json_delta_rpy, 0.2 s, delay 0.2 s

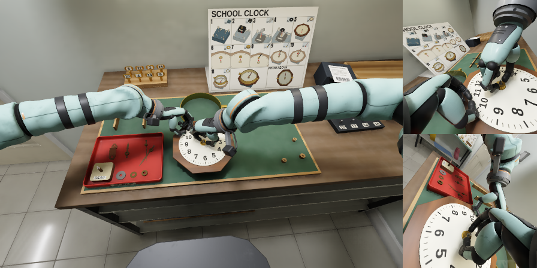R 438 -44 69, 0 -1 -100, 57 82 -1, 5, tips 14 26 90, 15 52 91, 5 37 58. L 483 5 64, -34 -36 -87, -71 70 -1, 0, tips 15 -31 90, 16 -48 91, 5 -37 62. Base. Head -5 46. Camera 147 -6 521, 58 -6 -81, -8 -100 1

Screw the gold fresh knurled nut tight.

{"right": {"position": {"x": -0.1, "y": -0.7, "z": 0.2}, "rotation": {"roll": 0.0, "pitch": 0.0, "yaw": -22.8}, "grip": 0.00}, "left": {"grip": 0.01}}
